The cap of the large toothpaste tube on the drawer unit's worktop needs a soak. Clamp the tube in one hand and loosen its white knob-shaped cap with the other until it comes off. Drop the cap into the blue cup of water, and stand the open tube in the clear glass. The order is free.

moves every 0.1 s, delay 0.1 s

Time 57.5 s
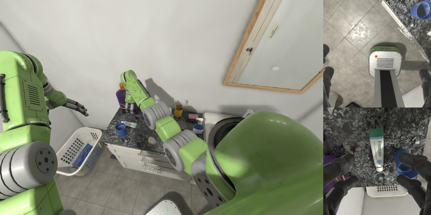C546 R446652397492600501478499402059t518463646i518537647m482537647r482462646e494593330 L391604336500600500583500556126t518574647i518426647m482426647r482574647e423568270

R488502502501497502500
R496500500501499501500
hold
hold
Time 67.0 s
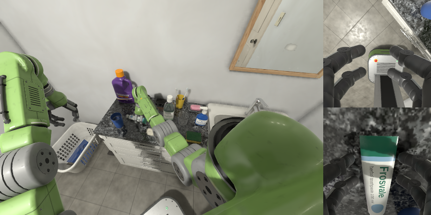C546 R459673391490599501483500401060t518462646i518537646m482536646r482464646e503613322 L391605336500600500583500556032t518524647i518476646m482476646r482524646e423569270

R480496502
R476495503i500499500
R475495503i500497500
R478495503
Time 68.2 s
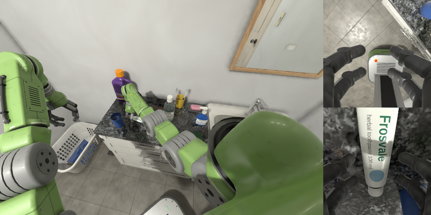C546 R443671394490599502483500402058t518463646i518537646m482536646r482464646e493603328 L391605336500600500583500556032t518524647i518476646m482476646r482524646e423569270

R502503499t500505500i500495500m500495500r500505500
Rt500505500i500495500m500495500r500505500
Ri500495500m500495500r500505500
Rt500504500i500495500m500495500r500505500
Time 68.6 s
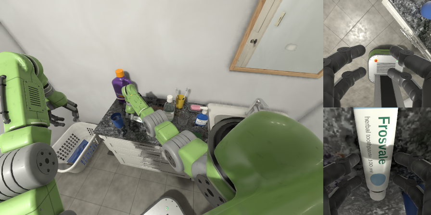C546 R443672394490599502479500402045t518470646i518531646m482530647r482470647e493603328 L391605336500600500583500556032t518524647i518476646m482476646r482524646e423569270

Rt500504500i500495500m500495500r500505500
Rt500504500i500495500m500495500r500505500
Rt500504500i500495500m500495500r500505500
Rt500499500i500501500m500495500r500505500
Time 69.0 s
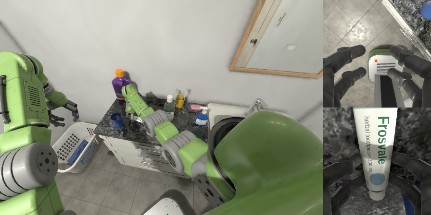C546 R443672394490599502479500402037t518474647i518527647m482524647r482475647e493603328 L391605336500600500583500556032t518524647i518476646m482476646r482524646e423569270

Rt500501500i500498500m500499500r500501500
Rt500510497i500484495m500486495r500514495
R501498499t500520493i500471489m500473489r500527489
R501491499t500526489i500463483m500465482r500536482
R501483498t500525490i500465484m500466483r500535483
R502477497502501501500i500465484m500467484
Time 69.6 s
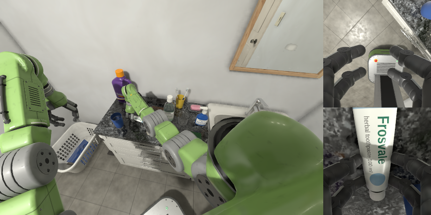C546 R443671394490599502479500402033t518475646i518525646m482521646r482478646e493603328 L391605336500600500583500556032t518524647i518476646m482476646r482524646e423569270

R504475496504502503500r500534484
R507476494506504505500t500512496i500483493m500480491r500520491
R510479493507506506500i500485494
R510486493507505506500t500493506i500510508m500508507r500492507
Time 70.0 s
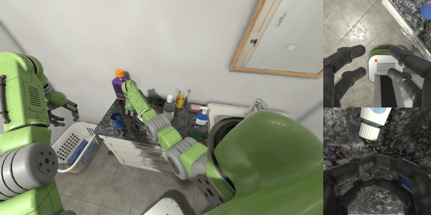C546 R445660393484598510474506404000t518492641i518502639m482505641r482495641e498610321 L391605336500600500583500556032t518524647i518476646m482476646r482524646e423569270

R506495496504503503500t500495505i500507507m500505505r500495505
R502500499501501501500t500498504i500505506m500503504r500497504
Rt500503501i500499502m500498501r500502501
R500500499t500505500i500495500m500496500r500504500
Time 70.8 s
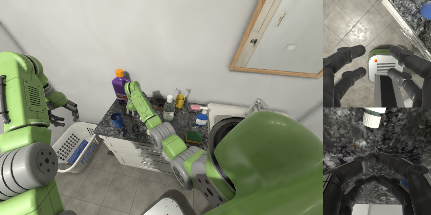C546 R447658392481597515470509405000t518493647i518506647m482507647r482493647e500613319 L391605336500600500583500556032t518524647i518476646m482476646r482524646e423569270

R508498497499503499500t500480501i500517501m500518501r500482501
R515496495497505498500t500465501i500538501m500537501r500463501
R520495494496507498500t500466500i500541500m500539500r500461500
R526494493496509497500t500478499
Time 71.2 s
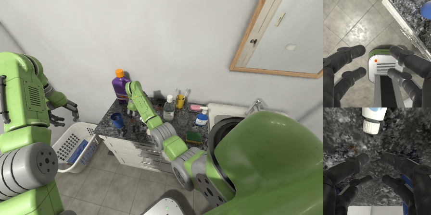C546 R450657391482597514467508406031t518474648i518521648m482522648r482478648e502613318 L391605336500600500583500556032t518524647i518476646m482476646r482524646e423569270

R530493491495511497500t500491499
R529493491494511497500
R525494492494510497500
R520495494496508497500
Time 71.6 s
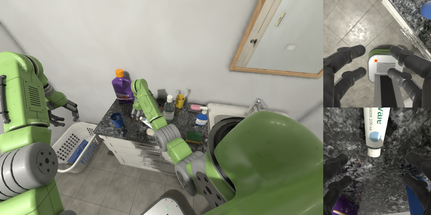C546 R463654388488599509451502413079t518453647i518548646m482548646r482452646e507613317 L391605336500600500583500556032t518524647i518476646m482476646r482524646e423569270

R515496496497505498500
R509498497498503499500
R504499498499501499500
hold
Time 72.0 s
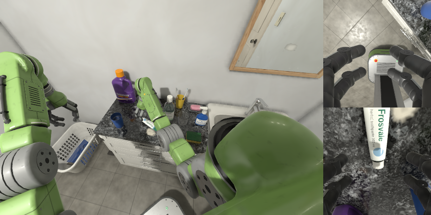C546 R469653386491599506445500416080t518452647i518548646m482548646r482452646e508613316 L391605336500600500583500556032t518524647i518476646m482476646r482524646e423569270

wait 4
R500499499
hold
hold
R500506499t500501500i500498500m500499500r500501500
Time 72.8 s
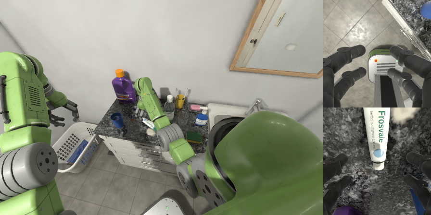C546 R469653386491599506446500416080t518452647i518548646m482548646r482452646e508613316 L391605336500600500583500556032t518524647i518476646m482476646r482524646e423569270

R500514498t500505500i500495500m500495500r500505500
R500523498500499500500i500495500
R500527498i500495500m500495500r500505500
R500528498t500504499i500495500m500495500r500505500
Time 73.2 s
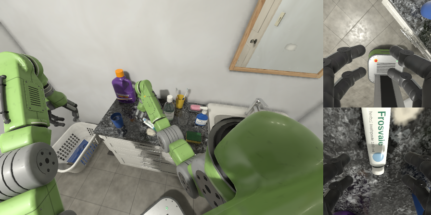C546 R469659386492599506446500416072t518456647i518544646m482544646r482456646e508615316 L391605336500600500583500556032t518524647i518476646m482476646r482524646e423569270

R500526499t500504500i500495500m500495500r500505500
R501519499t500505500i500495500m500495500r500505500
R501511499t500505500i500495500m500495500r500505500
R500505499t500505500i500495500m500495500r500505500
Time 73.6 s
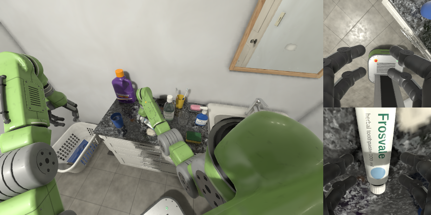C546 R469670386492600505446500416062t518461647i518539646m482539646r482461646e509620315 L391605336500600500583500556032t518524647i518476646m482476646r482524646e423569270

R500501498t500505500i500495500m500495500r500505500
Rt500505500i500495500m500495500r500505500
Rt500505500i500495500m500495500r500505500
Rt500505500i500495500m500495500r500505500
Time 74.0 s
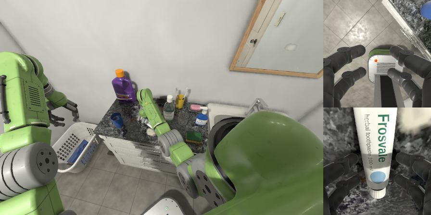C546 R468672386491599506446500416048t518468647i518532646m482532647r482467647e509621314 L391605336500600500583500556032t518524647i518476646m482476646r482524646e423569270

Rt500505500i500495500m500495500r500505500
Rt500505500i500495500m500495500r500505500
Rt500505500i500495500m500495500r500505500
Rt500501500i500499500m500495500r500505500
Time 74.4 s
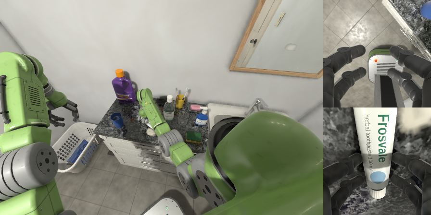C546 R469672386491599506446500416037t518474647i518527647m482526647r482473646e509621314 L391605336500600500583500556032t518524647i518476646m482476646r482524646e423569270

Ri500501500m500495500r500505500
Rm500499500r500505500
Rt500506498i500493498m500494498r500506498
R500498499t500515495i500478493m500480493r500519493
R500492499t500523491i500467487m500467485r500531486
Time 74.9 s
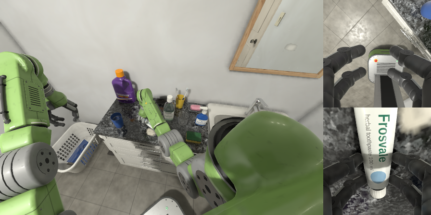C546 R469672386491599506446500416037t518475647i518527647m482524647r482477647e509621314 L391605336500600500583500556032t518524647i518476646m482476646r482524646e423569270

R501485499t500525489i500464484m500464482r500534483
R501478498502501501500m500466483
R502474497504502502500t500525490i500466485
R502475496506503503500r500533484
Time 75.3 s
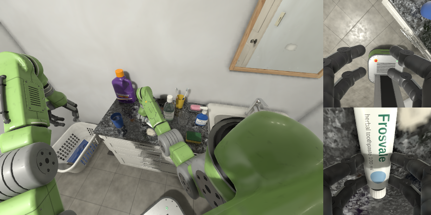C546 R469667386491599507446501416032t518477646i518525646m482522646r482479646e509620314 L391605336500600500583500556032t518524647i518476646m482476646r482524646e423569270

R503478495509504504500t500524490
R504484494512506505500
R505489494514507506500
R505492493514508507500
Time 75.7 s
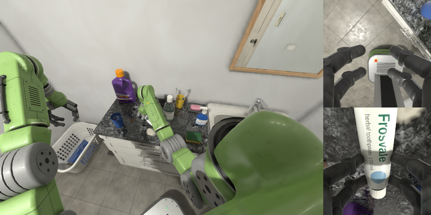C546 R470657384485596524439510421032t518477646i518525646m482522646r482479646e514626304 L391605336500600500583500556032t518524647i518476646m482476646r482524646e423569270

R505492493515508507500 L501499499
R505493493515508507500 L506500501501502500500
R505493493515507507500 L513501503501505501500
R505493493515507507500 L521502505501509501500
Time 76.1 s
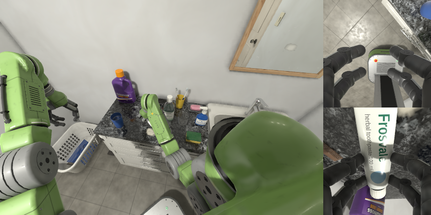C545 R472654383479586546429519432032t518477646i518525646m482522646r482479646e520634291 L392605337500600501584500554032t518524647i518476646m482476646r482524646e424570271

R505494493515508507500 L528502508502512501500
R505493493515508507500 L535503511502514502500
R505493493515508507500 L540504513502516502500
R505494493515508507500 L542504514502517502500
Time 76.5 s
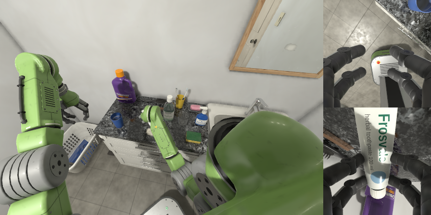C545 R474651381477574564421524444032t518477646i518525646m482522646r482479646e524639282 L403606340498600503592501540033t518524647i518476646m482476646r482524646e429572271

R505494493515508507500 L542504513503517502500
R505493494516507507500 L542504513503517502500
R505493494516508507500 L542504513503517501500
R504494493515508507500 L542504514503517501500
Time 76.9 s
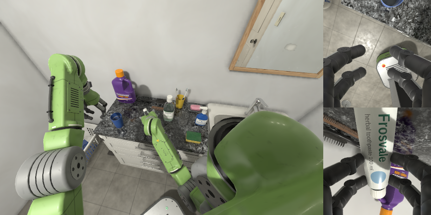C545 R476648379479555581412526460032t518477646i518525646m482522646r482479646e531643271 L421608347496600507599503516033t518524647i518476646m482476646r482524646e438575273

R503494493515508507500 L542504514503518501500
R504494494515508507500 L541504513503518501500
R504493494516507508500 L541504513503517500500
R504494494516507508500 L541504513503517500500
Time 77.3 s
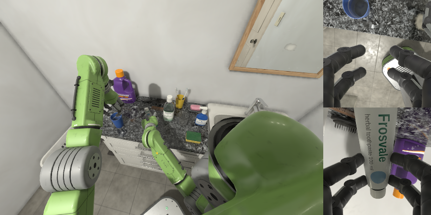C545 R477645377485534593406524476032t518477646i518525646m482522646r482479646e537645264 L439610354496599511599505489033t518524647i518476646m482476646r482524646e446578275

R504494494515508507500 L541504513504517500500
R503494494515508507500 L541504513504517500500
R503493494515508507500 L541504513504517499500
R503493494516508507500 L541504514504516499500
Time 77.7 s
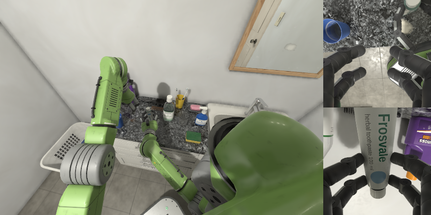C545 R480642375494508600402516493032t518477646i518525646m482522646r482479646e540647262 L459613361500599517592507462033t518524647i518476646m482476646r482524646e456580279

R503493495516508507500 L540506514503513500500
R503494495514507507500 L536506512502510500500
R503494496512506506500 L530506510502507500500
R502495496509505504500 L522505508502504499500
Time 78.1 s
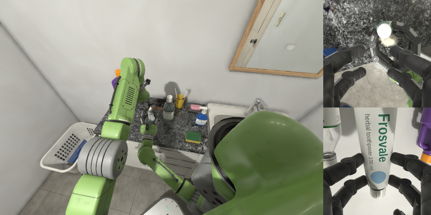C545 R481639374504489599400507505032t518477646i518525646m482522646r482479646e539648263 L474615367503598519584508447033t518524647i518476646m482476646r482524646e461579283

R501496497506503503500 L515504505
R500498498503502501500 L507502502
hold
hold
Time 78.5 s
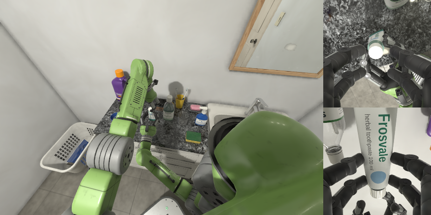C545 R482637373510480597401502511032t518477646i518525646m482522646r482479646e537649265 L481617370504598520583508444033t518524647i518476646m482476646r482524646e465579285

R500499498 L499499498
hold
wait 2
L498499498
hold
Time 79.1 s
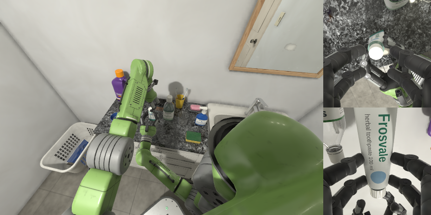C545 R482637373510480597401502511032t518477646i518525646m482522646r482479646e537649265 L481617370504598520583508444033t518524647i518476646m482476646r482524646e465579285

hold
hold
L501503499t500495500i500505500m500505500r500495500
L501508501
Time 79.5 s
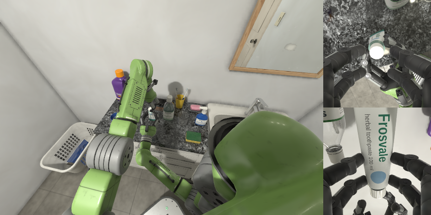C545 R482637373510480597401502511032t518477646i518525646m482522646r482479646e537649265 L481617370504598520583508444032t518524647i518476647m482476647r482524647e464579285

L500513502t500495500i500505500m500505500r500495500
L500515502t500495500i500505500m500505500r500495500
L500514502t500495500i500505500m500505500r500495500
L501511501t500495500i500505500m500505500r500495500
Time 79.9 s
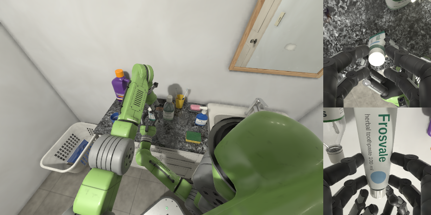C545 R482637373510480597401502511032t518477646i518525646m482522646r482479646e537649265 L481623371504598520583508444019t518517647i518483647m482483647r482517647e465582285

L500505500t500495500i500505500m500505500r500495500
L500501498t500495500i500505500m500505500r500495500
Lt500495500i500505500m500505500r500495500
Lt500495500i500505500m500505500r500495500
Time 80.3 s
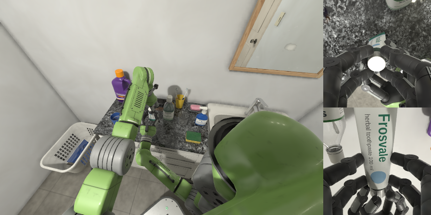C545 R482637373510480597401502511032t518477646i518525646m482522646r482479646e537649265 L482626372504598520583508444005t518510647i518489647m482489647r482511647e465584286

Lt500495500i500505500m500505500r500495500
Lt500496500i500505500m500505500r500495500
Lt500494497i500508496m500509496r500492496
Lt500484492i500522488m500522488r500479488
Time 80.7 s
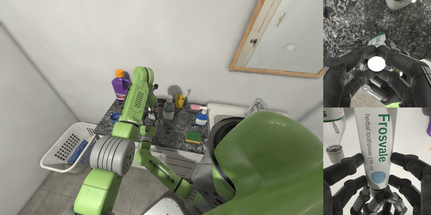C545 R482638373510480597401502511032t518477646i518525646m482522646r482479646e537649265 L482626372504598520583508444000t519506647i518492647m482492647r482507647e465584285

L500499498500497500500t500476486i500533479m500533479r500468479
L500499498499478496500t500476485i500534477m500534477r500467478
L500498498499458491500i500532479m500531479r500470480
L499498498498449489500i500531479
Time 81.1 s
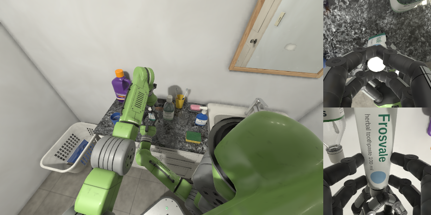C545 R482637373510480597401502511032t518477646i518525646m482522646r482479646e537649265 L482626372504598520593504463000t519503645i518496645m482496646r482503644e465584286

L499499498498447489500t499478486
L500498499498446489500
L500498498498446489500
L500498498498447489500
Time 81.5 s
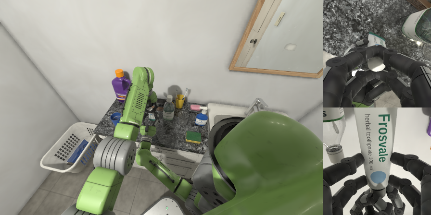C545 R482637373510480597401502511032t518477646i518525646m482522646r482479646e537649265 L482626372504598520591488540000t519503645i518496645m482496646r482502644e465587287

L500499498498447489500
L500499498498447489500
L500498498498447489500m500533477
L500498498498447489500
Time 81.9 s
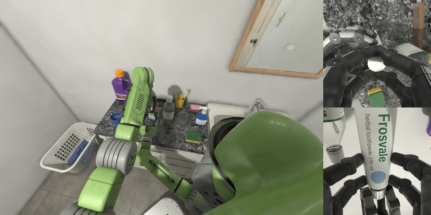C545 R482637373510480597401502511032t518477646i518525646m482522646r482479646e537649265 L482626372504598520532479592000t519503646i518497645m482495646r482502644e465590287

L500498498498447489500
L500499498498447489500
L500499498498447489500
L500498498497446489500
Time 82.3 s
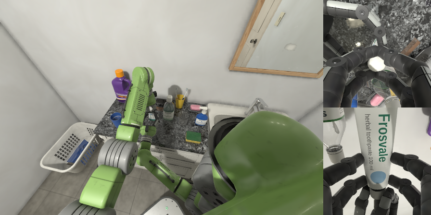C545 R482637373510480597401502511032t518477646i518525646m482522646r482479646e537649265 L482625372504598521445485582000t519504646i518496645m482495646r482501644e465593288

L500498498497446489500
L500498498498447489500
L500498498498447489500r500472481
Rt500523491i500465484m500466483 L500498498498447489500
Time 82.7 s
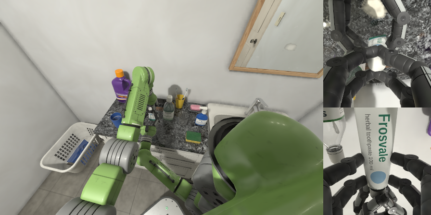C545 R482637373510480597401502511032t518477646i518525646m482522646r482479646e537649265 L482625372504598520404498527000t519504646i518497645m482495646r482501644e466594289

L500498498498447489500
L500499498498447489500
L500499498498447489500
L500499498498447489500
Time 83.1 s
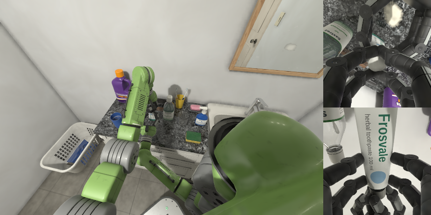C545 R482637373510480597401502511032t519477646i518525646m482522646r482479646e537649265 L482625372504598520414513451000t519505646i518496645m482495647r482500644e466595290

L500498498498446489500
L499498498498446489500
L499498498499446489500
L500498498499447489500
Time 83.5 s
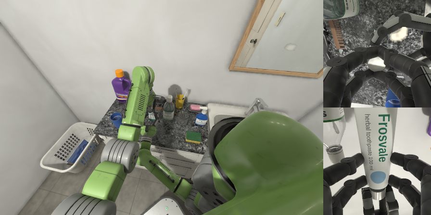C545 R482637373510480597401502511032t519477646i518525646m482522646r482479646e537649265 L481625372504598520488521403000t519504646i518497645m482493647r482501644e466596290

L500498498498451489500i500530480m500535476
L500499498499469493500
L500499498500488498500
Lt500478487i500527483m500531480r500476485
